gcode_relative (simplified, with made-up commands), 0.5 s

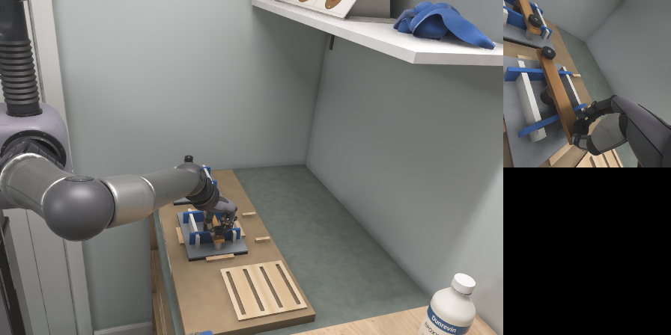R 458 -154 97, 1 0 -100, 92 38 1, 20, tips 12 22 104, 21 55 105, 5 54 105, -8 36 47. Base. Camera 236 -925 679, 31 84 -45, 95 -31 9

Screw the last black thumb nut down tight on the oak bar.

G91 G1 X0.6 Y-0.3 Z-0.9 A0.0 B0.7 C-40.1 S5.3
